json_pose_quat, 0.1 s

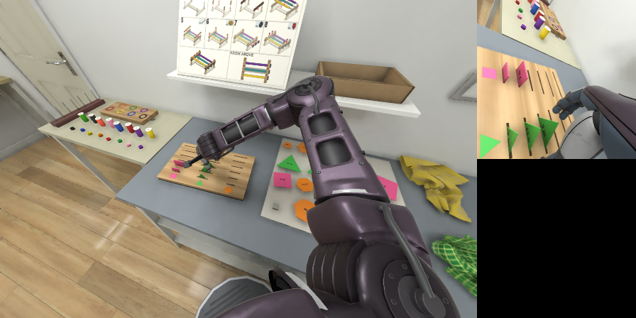R 549 -119 96, 4 -3 -100, 100 0 4, 62, tips 13 2 104, 20 77 105, 5 76 105, -8 34 55, -18 33 50. Base. Head -28 47. Camera 122 -39 562, 60 -32 -73, -47 -88 0
{"arm": {"position": [0.549, -0.119, 0.096], "rotation": [0.027, 0.708, 0.706, 0.004], "gripper": 0.062, "thumb": [0.013, 0.002, 0.104], "index": [0.020, 0.077, 0.105], "middle": [0.005, 0.076, 0.105], "ring": [-0.008, 0.034, 0.055], "little": [-0.018, 0.033, 0.050]}, "base": [0.000, 0.000, 0.000], "head": [-0.489, 0.819]}

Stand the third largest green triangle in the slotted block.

{"arm": {"position": [0.526, -0.170, 0.092], "rotation": [0.019, 0.741, 0.671, -0.005], "middle": [0.005, 0.077, 0.105], "little": [-0.017, 0.033, 0.050]}, "head": [-0.491, 0.819]}
